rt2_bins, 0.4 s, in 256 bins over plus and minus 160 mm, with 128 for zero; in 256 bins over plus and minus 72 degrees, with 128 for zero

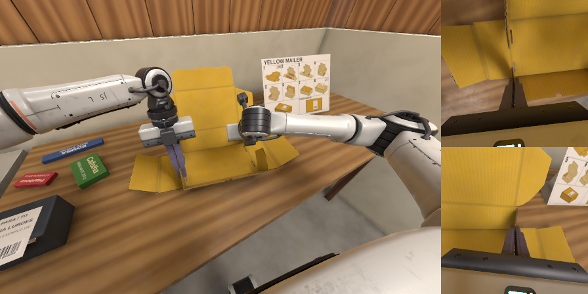R 550 -264 64, 64 -28 -71, -28 -95 12, 3. L 452 -6 64, -21 -3 -98, -3 -100 4, 3. Base. Head -19 43. Camera 145 -26 431, 70 -24 -68, -33 -94 0

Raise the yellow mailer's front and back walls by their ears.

0 110 130 102 142 143 124 255 149 126 108 130 122 128 255 128 128 128 128 128
